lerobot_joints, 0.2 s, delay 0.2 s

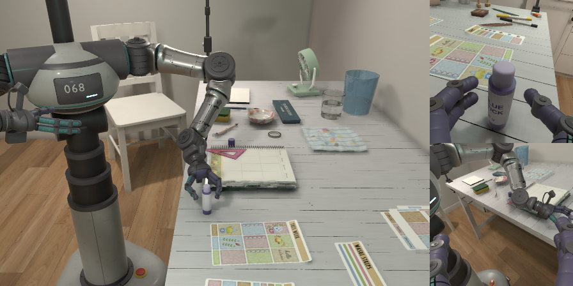R joints 132 31 25 93 33 -76 -26, 315 -69 242, -33 91 -26, 94 32 -9, 83, tips 0 -50 96, 8 49 97, -8 49 97. L joints 86 53 49 110 -34 49 39, 429 185 47, 93 -25 -28, -26 -97 0, 37, tips 0 25 96, 8 -24 97, -8 -24 97. Torso joints 239. Camera 1030 -127 514, -78 43 -45, 49 87 0
{"right_j1.pos": 132.4, "right_j2.pos": 30.7, "right_j3.pos": 24.6, "right_j4.pos": 93.0, "right_j5.pos": 33.0, "right_j6.pos": -75.5, "right_j7.pos": -26.3, "right_grip.pos": 100, "right_thumb_x.pos": 0.0, "right_thumb_y.pos": -49.8, "right_thumb_z.pos": 96.1, "right_index_x.pos": 7.6, "right_index_y.pos": 49.0, "right_index_z.pos": 96.9, "right_middle_x.pos": -7.6, "right_middle_y.pos": 49.0, "right_middle_z.pos": 96.9, "left_j1.pos": 86.2, "left_j2.pos": 53.3, "left_j3.pos": 49.2, "left_j4.pos": 109.7, "left_j5.pos": -34.3, "left_j6.pos": 49.0, "left_j7.pos": 38.9, "left_grip.pos": 45, "left_thumb_x.pos": 0.0, "left_thumb_y.pos": 24.6, "left_thumb_z.pos": 96.1, "left_index_x.pos": 7.6, "left_index_y.pos": -24.1, "left_index_z.pos": 97.1, "left_middle_x.pos": -7.6, "left_middle_y.pos": -24.2, "left_middle_z.pos": 97.0, "t1.pos": 239.1}

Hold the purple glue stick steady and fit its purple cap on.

{"right_j1.pos": 130.3, "right_j2.pos": 30.5, "right_j3.pos": 26.0, "right_j4.pos": 96.3, "right_j5.pos": 36.0, "right_j6.pos": -67.7, "right_j7.pos": -29.7, "right_grip.pos": 80, "right_thumb_x.pos": 0.0, "right_thumb_y.pos": -38.2, "right_thumb_z.pos": 96.3, "right_index_x.pos": 7.6, "right_index_y.pos": 37.2, "right_index_z.pos": 97.1, "right_middle_x.pos": -7.6, "right_middle_y.pos": 37.2, "right_middle_z.pos": 97.1, "left_j1.pos": 87.8, "left_j2.pos": 57.4, "left_j3.pos": 47.7, "left_j4.pos": 115.5, "left_j5.pos": -34.8, "left_j6.pos": 50.6, "left_j7.pos": 36.6, "left_grip.pos": 54, "left_thumb_x.pos": 0.0, "left_thumb_y.pos": 28.3, "left_thumb_z.pos": 96.0, "left_index_x.pos": 7.6, "left_index_y.pos": -28.0, "left_index_z.pos": 97.0, "left_middle_x.pos": -7.6, "left_middle_y.pos": -28.1, "left_middle_z.pos": 96.9, "t1.pos": 239.1}
